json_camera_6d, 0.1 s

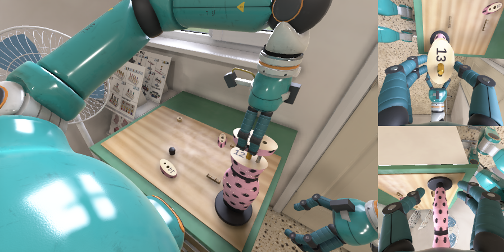R 265 232 413, -46 45 77, -56 52 -64, 64, tips 0 -41 145, 12 40 147, -12 40 147. L 142 24 365, 2 77 64, 58 -53 62, 49, tips 0 33 145, 12 -33 147, -12 -33 146. Base. Camera 564, -1 -78 -63
{"right": {"position": [0.265, 0.232, 0.413], "rotation": [0.691, 0.723, -0.015, -0.561, 0.523, -0.642], "gripper": 0.064, "thumb": [0.000, -0.041, 0.145], "index": [0.012, 0.040, 0.147], "middle": [-0.012, 0.040, 0.147]}, "left": {"position": [0.142, 0.024, 0.365], "rotation": [-0.811, -0.363, 0.459, 0.585, -0.528, 0.616], "gripper": 0.049, "thumb": [0.000, 0.033, 0.145], "index": [0.012, -0.033, 0.147], "middle": [-0.012, -0.033, 0.146]}, "base": [0.000, 0.000, 0.000]}

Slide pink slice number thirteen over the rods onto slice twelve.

{"right": {"position": [0.265, 0.232, 0.413], "rotation": [0.691, 0.723, -0.015, -0.561, 0.523, -0.642], "gripper": 0.065, "thumb": [0.000, -0.041, 0.145], "index": [0.012, 0.040, 0.147], "middle": [-0.012, 0.040, 0.147]}, "left": {"position": [0.142, 0.044, 0.381], "rotation": [-0.811, -0.362, 0.459, 0.585, -0.527, 0.616], "gripper": 0.034, "thumb": [0.000, 0.021, 0.143], "index": [0.012, -0.023, 0.145], "middle": [-0.012, -0.024, 0.145]}, "base": [0.000, 0.000, 0.000]}
